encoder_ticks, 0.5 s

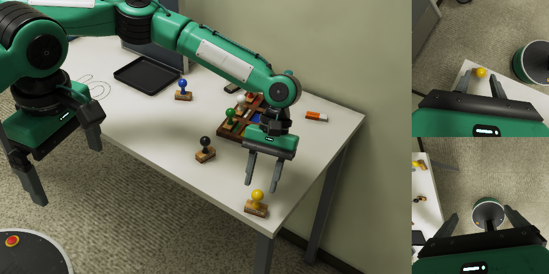R joints 107 12 -89 84 -74 96 -107, 577 35 337, 0 0 -100, 0 -100 0, 110. L joints 83 37 -99 43 127 -74 -89, 771 354 81, 3 -51 -86, -100 -6 0, 45. Torso joints 607. Camera 952 -249 774, -35 66 -67, 89 45 -1
3265,2183,1037,3006,1206,3142,836,110,2996,2469,919,2537,3498,1205,1037,45,607

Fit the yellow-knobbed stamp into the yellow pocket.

3265,2182,1037,3006,1206,3142,836,110,2961,2454,932,2540,3490,1244,1044,37,607
